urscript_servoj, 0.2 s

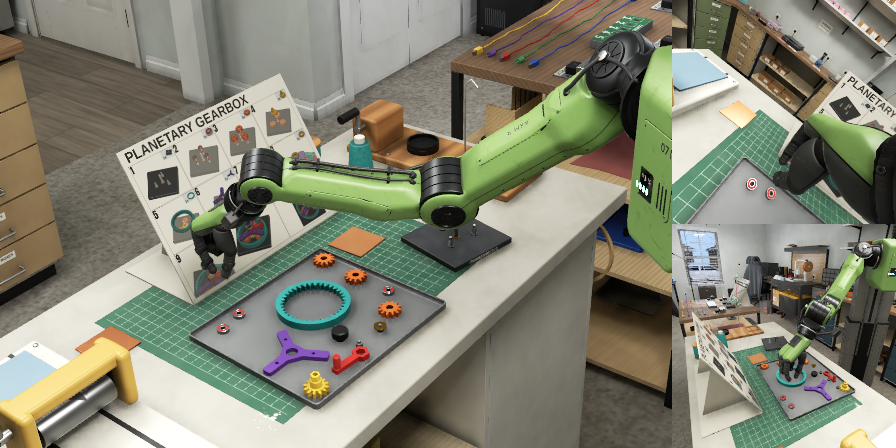R joints 38 27 65 -75 37, 632 -463 131, 0 0 -100, 66 -75 0, 4, tips 15 33 124, 16 60 125, 6 44 74, -10 40 66. Torso joints 815. Base. Camera 736 970 1060, -18 -84 -52, -97 24 -6
servoj([0.6641, 0.4790, 1.1287, -1.3109, 0.6474])
rq_move(244)
set_thumb([0.015, 0.033, 0.124])
set_index([0.016, 0.060, 0.125])
set_middle([0.006, 0.044, 0.074])
set_ring([-0.010, 0.040, 0.066])
set_torso([0.815])
set_base([0.000, 0.000, 0.0000])

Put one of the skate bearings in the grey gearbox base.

servoj([0.6541, 0.4696, 1.0846, -1.2549, 0.6461])
rq_move(243)
set_thumb([0.015, 0.033, 0.125])
set_index([0.015, 0.060, 0.125])
